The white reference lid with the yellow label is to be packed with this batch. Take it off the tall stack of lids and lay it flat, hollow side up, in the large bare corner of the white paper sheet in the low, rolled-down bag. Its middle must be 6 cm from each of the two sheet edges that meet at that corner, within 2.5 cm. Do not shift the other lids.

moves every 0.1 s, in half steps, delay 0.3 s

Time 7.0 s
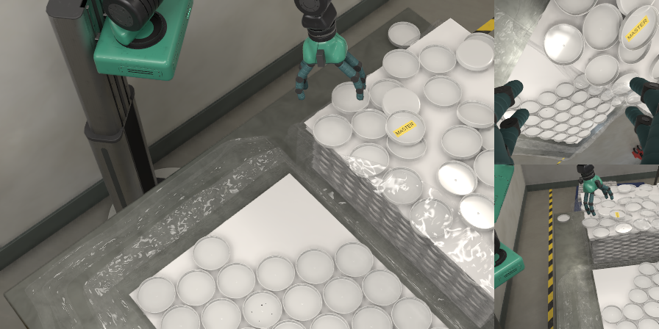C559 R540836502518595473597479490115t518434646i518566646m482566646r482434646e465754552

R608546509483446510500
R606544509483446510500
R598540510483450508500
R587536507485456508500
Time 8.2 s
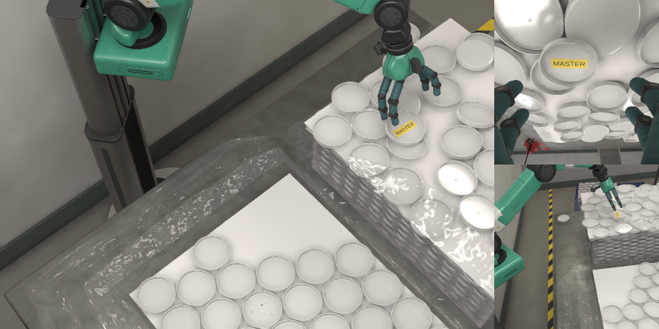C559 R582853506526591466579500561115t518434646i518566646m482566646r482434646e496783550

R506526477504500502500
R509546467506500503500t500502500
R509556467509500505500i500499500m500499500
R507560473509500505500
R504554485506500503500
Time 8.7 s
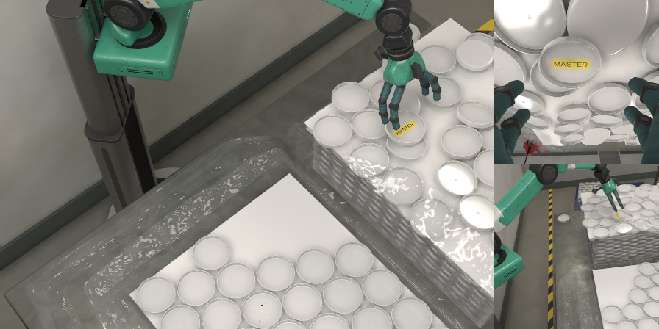C559 R583858502525592468579500561112t518436646i518564646m482564646r482436646e498788548

R501540494504500502500
R500524498502500502500
R500512498
hold
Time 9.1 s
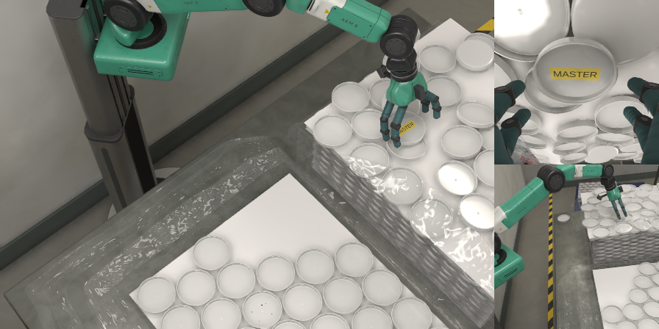C559 R584868499522594473579499561111t518436646i518563646m482563646r482436646e501796544

hold
hold
Rt500505500i500494500m500494500r500506500
Rt500512500i500488500m500488500r500512500
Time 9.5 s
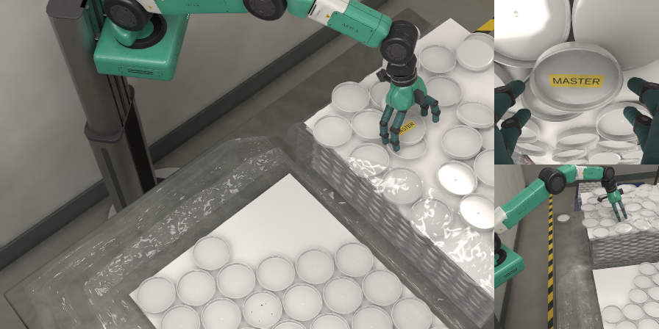C559 R584870499521594473579500561111t518436646i518563646m482563646r482436646e502798543

Ri500488500m500488500r500512500
Rt500508500i500488500m500488500r500512500
Rt500498500i500499500m500495500r500505500
Rt500493500m500495500r500505500
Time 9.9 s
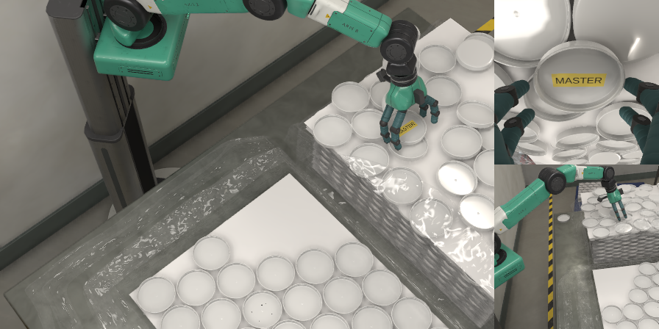C559 R584869499521594473579500561093t518446646i518554646m482554646r482446646e502798543

Rt500499501i500495501m500496501r500504501
Rt500508501i500485500m500488500r500512500
Rt500515501i500478500m500482499r500518499
Rt500514500i500480499m500483498r500517498
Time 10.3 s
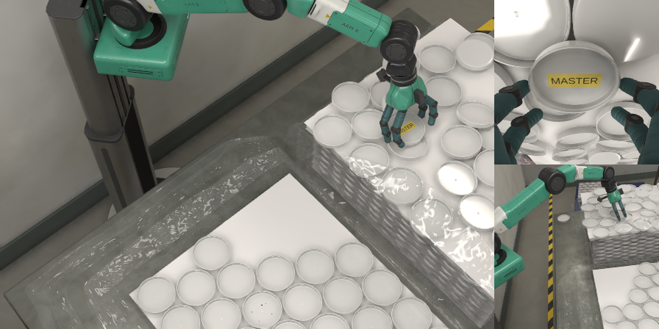C559 R584869499521594473579500561095t518441647i518553646m482547647r482453647e502798543

Rt500517500i500477498m500486498r500514498
Rt500515500i500478499m500493499r500509499
Rt500511500i500482499m500501500r500504499
Rt500508500i500484500m500507501r500501500
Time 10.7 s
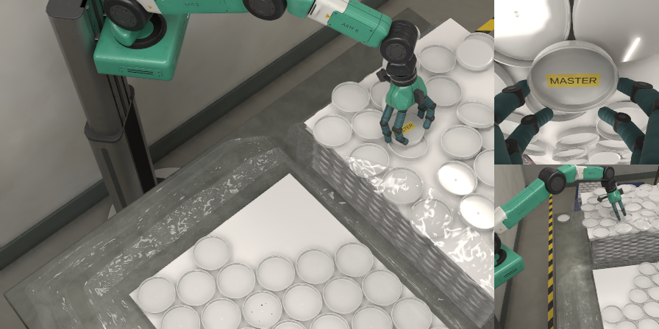C559 R584869499521594473579500561089t518445647i518551647m482529645r482465646e502798543

Rt500506500i500486500m500509501r500498500
Rt500506500i500488500m500508501r500497500
R500498500t500505501i500490500m500507501r500496500
R500492500t500504500r500496500
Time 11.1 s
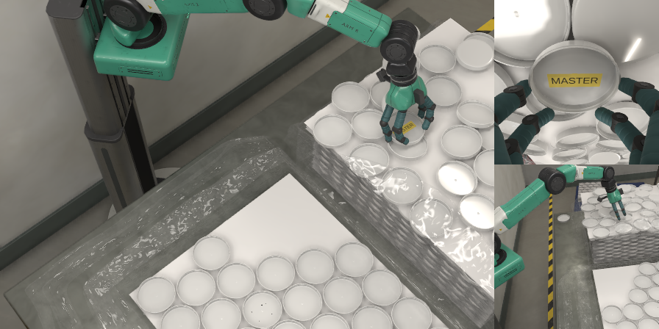C559 R584869499521594473579499561090t519446646i518551647m482532646r482465646e502798543

R500482500i500491500m500504500
R498474502r500498500
R498478502t500506501i500491500m500501500
R498488502t500507501i500489500m500498500r500502500
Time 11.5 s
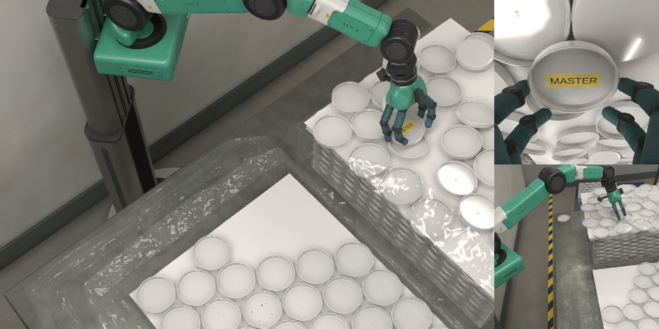C559 R584868499521594473579499561090t519444646i518551646m482539647r482461646e501797543

Rt500508501i500487500m500496500r500504500
Rt500509501i500486500m500495500r500505500
Rt500508501i500487500m500497500r500503500
R498498500t500506501i500489500m500501500r500499500
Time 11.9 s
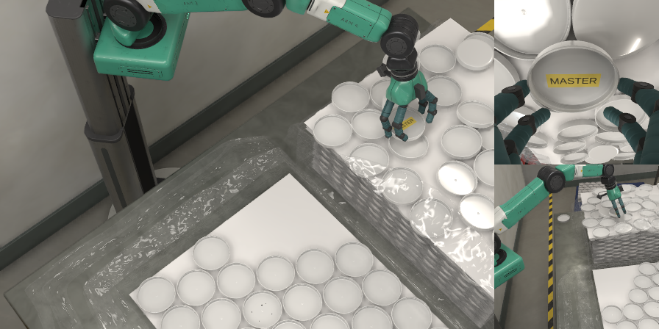C559 R584865499521594473579499561090t519444646i518551646m482538646r482462646e501796544

R494486501i500490500m500503500r500497500
R486472503t500505500i500491500m500504500
R470456505500496500500i500492500r500497500
R452446503500494500500
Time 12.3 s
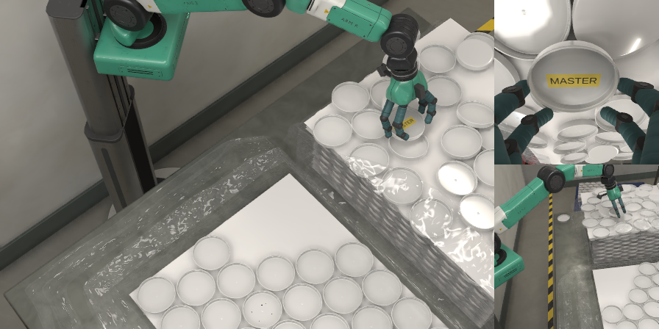C559 R584864499521594473579500561090t519444646i518551646m482537646r482463646e501795544

R427448492500492500500i500491500
R407460478500492500500t500506501i500490500m500499500r500501500
R396478467500492500500t500507501i500489500m500498500r500502500
R393490461500494500500t500508501i500488500m500497500r500503500
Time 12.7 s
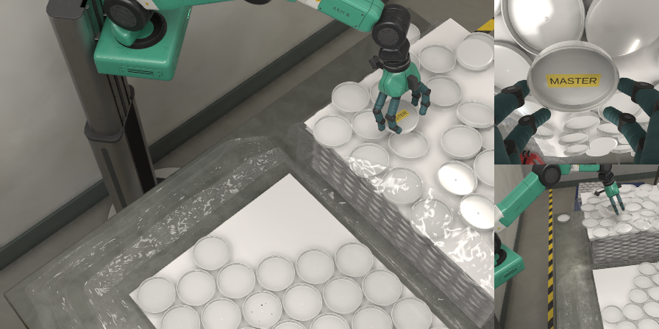C559 R575855499522594474577499564090t519444646i518551646m482539646r482461646e493782545

R391498457500492500500
R391500455500492502500t500507501i500489500m500499500r500501500
R391500455500492502500t500506501i500490500m500501500r500499500
R393500457498494500500i500491500m500502500r500498500
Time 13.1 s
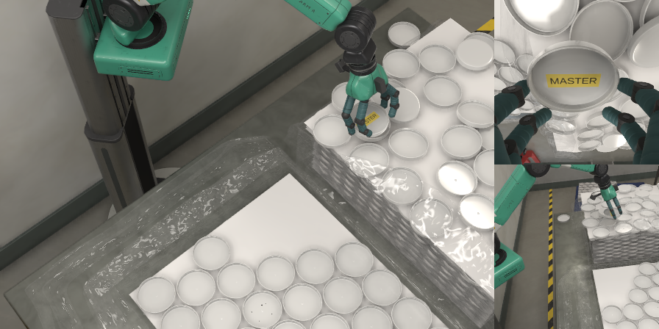C559 R555852492524594475574499568090t519445646i518551646m482537647r482463646e478767543

R391500457t500505500i500492500m500503500r500497500
R391502459
R393510459500502502500
R397524461500506502500t500507501i500489500m500499500r500501500
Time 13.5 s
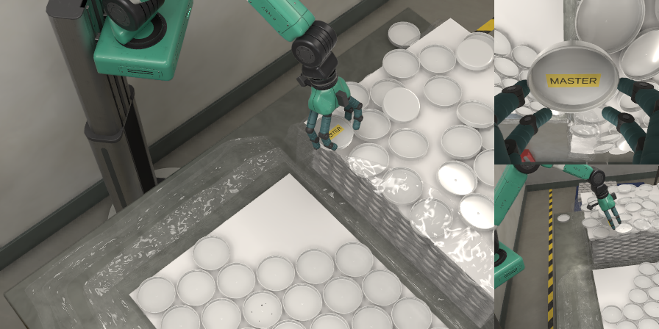C559 R534853484526593475571500571090t519444646i518551646m482538646r482462646e465759540

R414550467500508500500t500508501i500488500m500497500r500503500
R433576477500508500500i500487500m500496500r500504500
R463600490r500503500
R486612498t500507501i500489500m500499500r500501500
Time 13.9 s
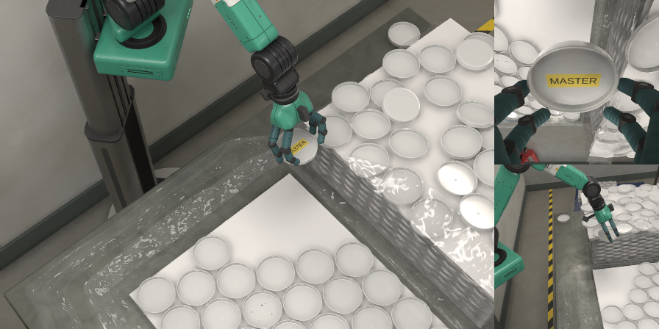C559 R515857476525593474573500569090t519444646i518551646m482539647r482461646e456755537

R505616506t500506501i500490500m500502500r500498500
R509614509498498500500i501491500m500503500r500497500
R511614511498496500500t500505500m500503500r500497500
R511614511500496500500i500492500m500503500r500497500
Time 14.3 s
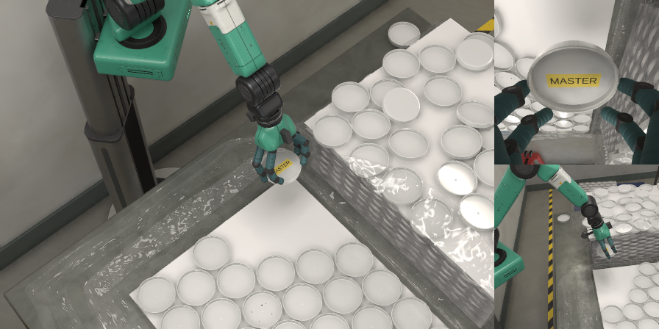C559 R510877475524593474574500567090t519444646i518551646m482536647r482463646e461762529

R513614513500496500500i500491500m500501500r500499500
R513608513500496500500t500507501i500490500m500499500r500501500
R513592513t500508501i500488500m500497500r500503500
R513576511500496500500i500487500m500496500r500504500
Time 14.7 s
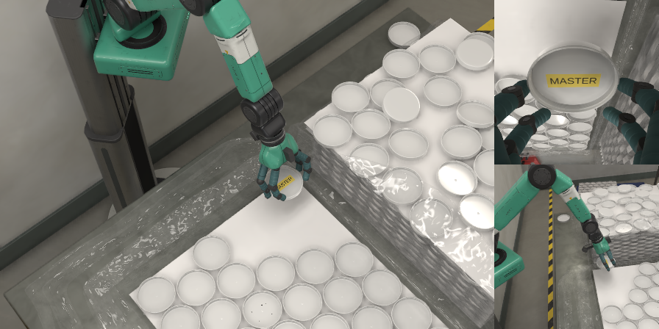C559 R512899477525593474572500569090t519444646i518551646m482539646r482460646e471775521

R509554507m500497500r500503500
R507536505t500507501i501489500m500500499r500501500
R502518504t500506501i501490500m500502500r500498500
Ri501491500m500503500r500497500
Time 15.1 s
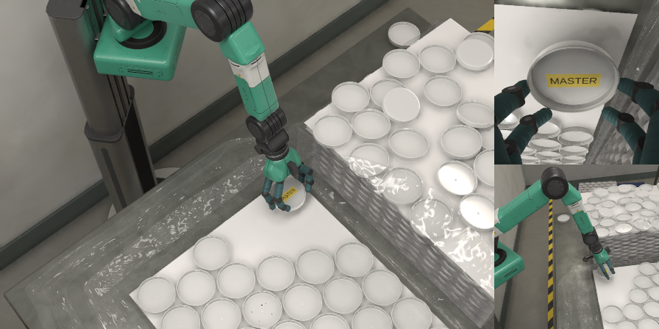C559 R515915479525593475571500571090t519445646i518551646m482536647r482463646e478787517

R500500500t500505500i501492500m500503500r500497500
Rr500497500
Ri500491500m500501500r500499500
Rt500507501i501489500m500498500r500502500
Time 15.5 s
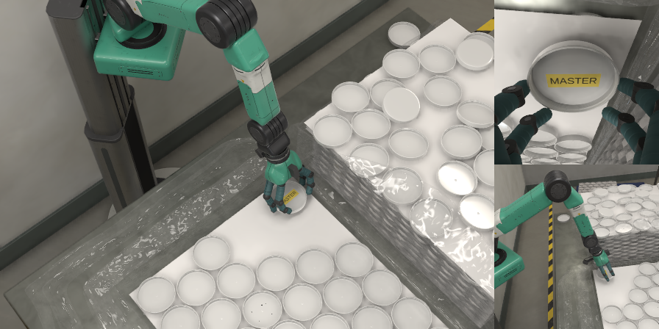C559 R515917480525593475571500571090t519444646i518551646m482539646r482461646e479789516

R500500500t500508501i501487500m500496500r500504500
R500504500
R500510500i501488500m500498500r500502500
R500514500t500506501i501490500m500501500r500499500
R500514500m500503500r500497500
R500512500t500505500i501491500
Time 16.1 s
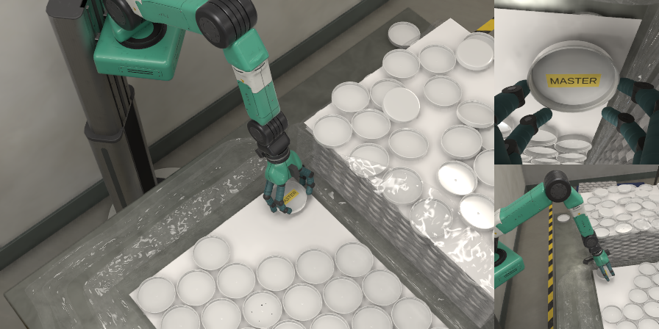C559 R515918480525593475571500571090t519445646i518551646m482536646r482463646e479790516

R500512500i501492500m500503500r500497500
R500514500
R500514500t500506501i501491500r500499500
R500512500t500508501i500488500m500497500r500503500
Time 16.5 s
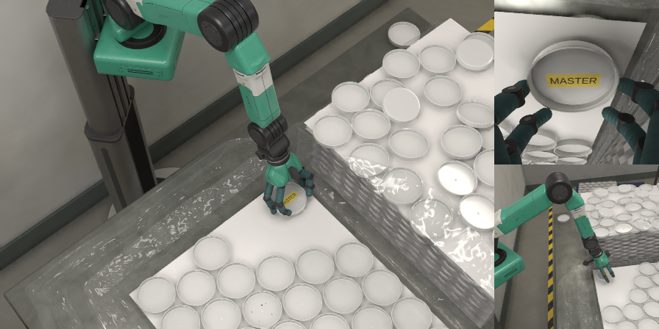C559 R515920480525593475571500571090t519444646i518551646m482538646r482462646e480791515

R500512500t500509501i500487500m500496500r500504500
R500500500t500510501i500486501m500495500r500505500
hold
Ri500485501m500497500r500504500
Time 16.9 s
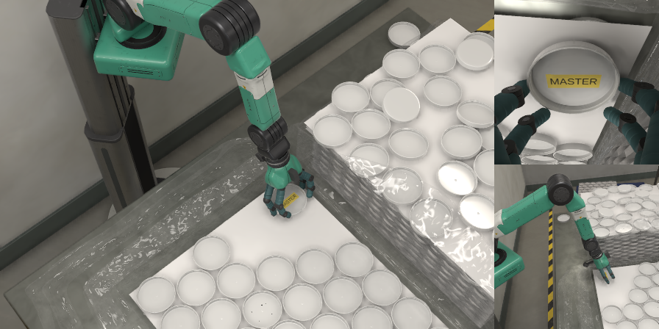C559 R515922480525593475571500571090t519445646i518551646m482538646r482461646e480793514

Rt500510500i500485500
hold
hold
R498500500t500509501i500485500m500501500r500501500
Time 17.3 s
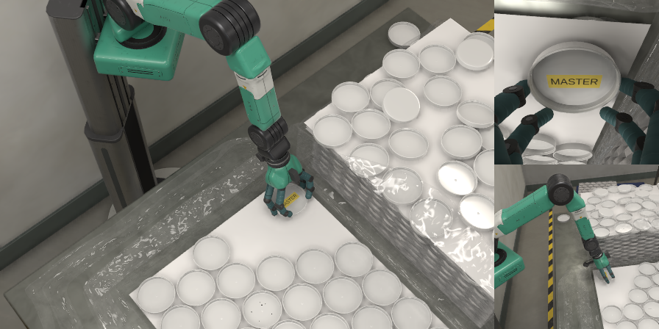C559 R515922480525593475571500571089t519445646i518551647m482534646r482464646e480793515

R498498500t500508501i500486500m500502500r500499500
Ri500487500
Rt500507500i500488500m500502500
Rm500502500r500498500
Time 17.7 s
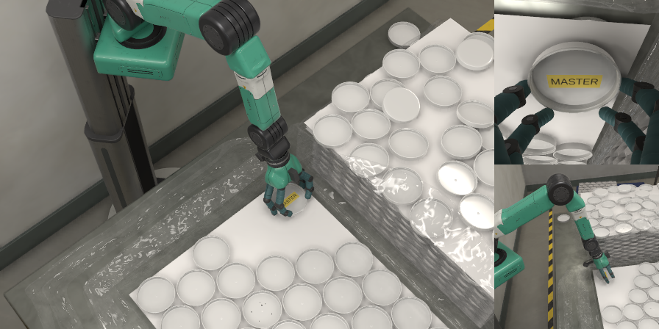C559 R515922480525593475571500571089t519446646i518551646m482534646r482465647e480793515

Rm500502500
Ri500489500
Rt500506501i500491501m500504501r500497501
Rt500500501i500499501m500512501r500488501
Rt500493501i500508501m500522501r500478501
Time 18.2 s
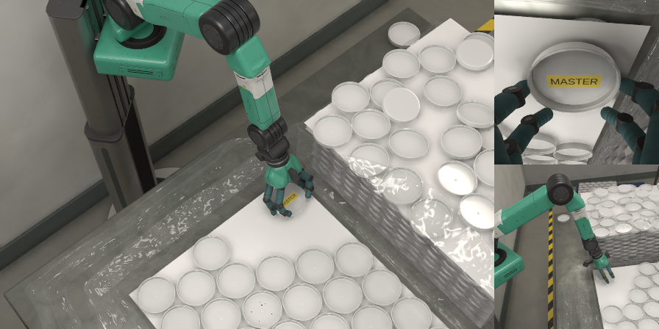C559 R515922480525593475571500571090t519445646i518551646m482537646r482463646e480793515

Rt500492501i500511500m500523500r500477500
Rt500493500i500511499m500516499r500484499
Ri500506499
Ri500504499
Rt500500499
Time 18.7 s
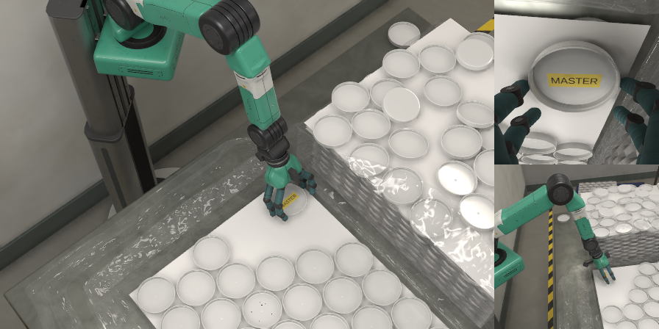C559 R515922480525593475571500571104t519438647i518559647m482558648r482441648e480793515

Rt500501500i500503499
hold
R500496500
R500488500
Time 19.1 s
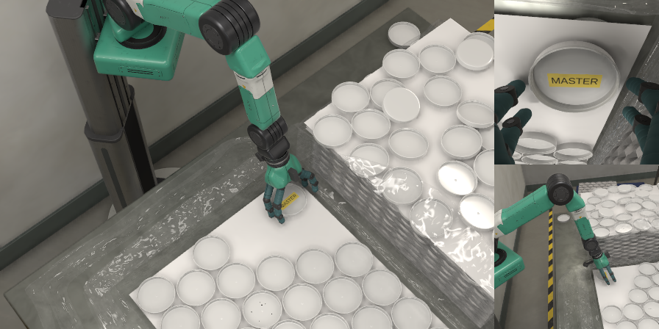C559 R515922480525593475571500571109t519437646i518562647m482563647r482437647e480793515

R500472500
R498458502
R493442509
R486428516i500501500
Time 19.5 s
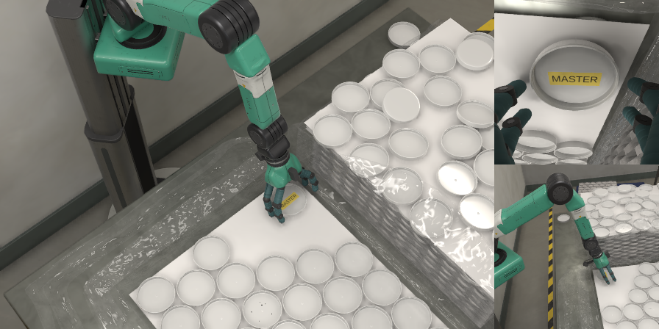C559 R515919480525593475571500571110t519438647i518564646m482563647r482437647e479791515

R480424520i500499501
R476428523
R478440520
R484454518i500499500
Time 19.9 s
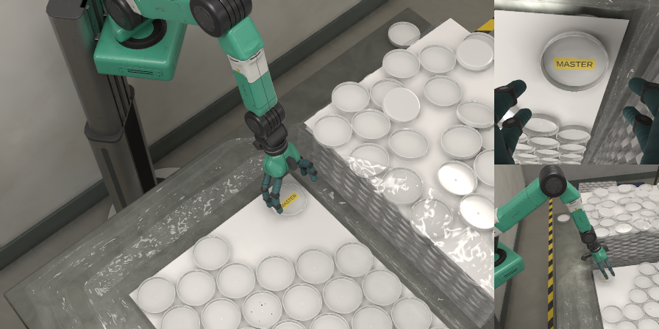C559 R513907482525593475571500571111t519438647i518565646m482563647r482437647e475780520

R489470511
hold
hold
hold
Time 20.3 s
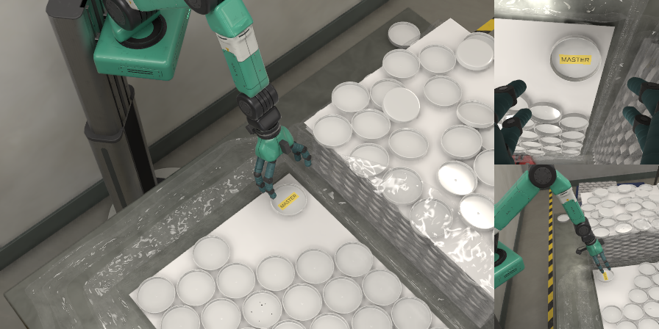C559 R509898486525593475571500571109t519438647i518563647m482563647r482437647e470772524

R500500500
hold
hold
hold
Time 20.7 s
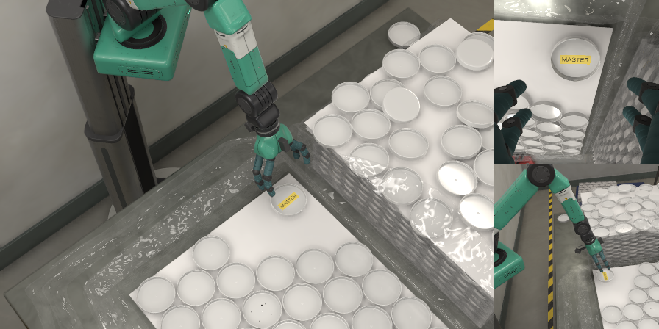C559 R509897486525593475571500571109t519438647i518563647m482563647r482437647e469771525

hold
hold
hold
hold
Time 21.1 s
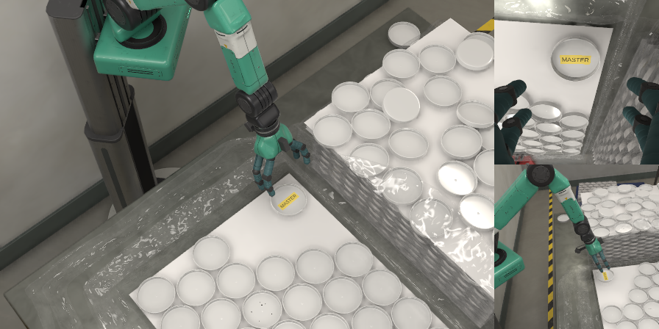C559 R509897486525593475571500571109t519438647i518563647m482563647r482437647e469770525

done
